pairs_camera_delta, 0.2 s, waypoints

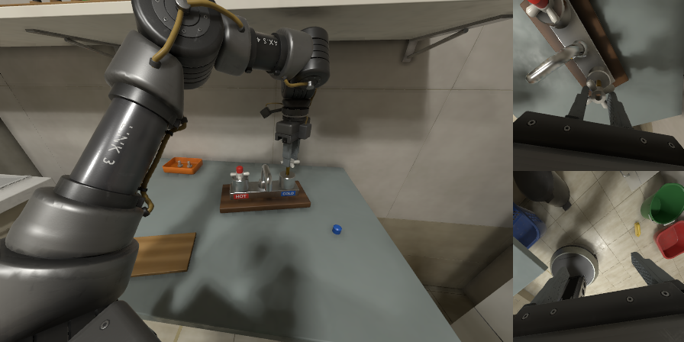R 502 207 138, 0 87 49, 86 25 -45, 110. L 102 -33 517, 1 87 49, 63 -38 67, 33. Base. Head 31 29. Camera 367, 0 -87 -49

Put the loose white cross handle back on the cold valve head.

R: position x=+0 y=+0 z=+0 | L: position x=-4 y=+0 z=+2 rotation rx=+0.1 ry=-0.1 rz=+0.1 grip=-14 | base forward=+0 left=+0 turn_left=+0.0 | head pan=-0.1 tilt=+0.0
